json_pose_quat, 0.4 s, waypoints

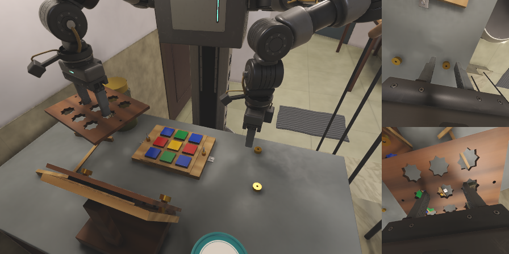R 637 -136 199, 1 0 -100, -33 -94 0, 72. L 507 264 64, 0 -1 -100, -100 7 0, 42. Base. Camera 1011 251 517, -72 -25 -65, -29 96 -4
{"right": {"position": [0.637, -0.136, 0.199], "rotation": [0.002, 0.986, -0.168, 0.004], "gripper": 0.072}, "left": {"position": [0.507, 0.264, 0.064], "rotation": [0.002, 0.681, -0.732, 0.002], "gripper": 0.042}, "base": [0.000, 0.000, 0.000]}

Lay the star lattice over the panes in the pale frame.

{"right": {"position": [0.575, 0.002, 0.183], "rotation": [0.001, 0.997, -0.080, 0.002], "gripper": 0.062}, "left": {"position": [0.500, 0.294, 0.050], "rotation": [0.002, 0.681, -0.732, 0.000]}}
